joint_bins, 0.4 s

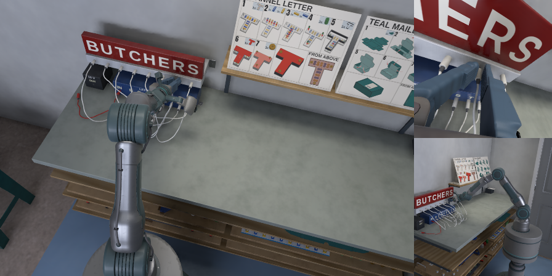R joints -6 35 102 42 -31 140, 801 -8 176, 89 -26 -37, -21 -96 17, 11. Torso joints 104. Base. Camera -221 -193 1255, 57 1 -82, 12 -99 7

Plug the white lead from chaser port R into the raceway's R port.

129 131 122 130 131 125 0 128 128 128 128
